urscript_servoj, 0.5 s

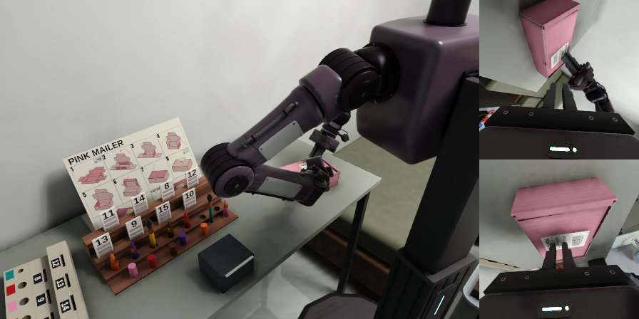R joints 75 31 -120 85 -25 14 57, 442 -24 866, -7 57 -82, -100 0 9, 11. L joints 12 61 -92 122 34 -10 -38, 305 46 935, 63 -64 -44, 58 0 82, 12. Torso joints 862. Base. Camera -424 704 1606, 75 -36 -55, -44 -90 -1
servoj([1.3059, 0.5388, -2.0941, 1.4866, -0.4435, 0.2477, 0.9915]) # right
rq_move(229) # right
servoj([0.2102, 1.0575, -1.6053, 2.1352, 0.5931, -0.1829, -0.6717]) # left
rq_move(226) # left
set_torso([0.862])
set_base([0.000, 0.000, 0.0000])

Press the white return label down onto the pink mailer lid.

servoj([1.3071, 0.5936, -2.1228, 1.6249, -0.4132, 0.1547, 1.0057]) # right
servoj([0.2098, 1.0601, -1.6057, 2.1394, 0.5942, -0.1837, -0.6736]) # left
set_base([0.000, 0.000, -0.0002])
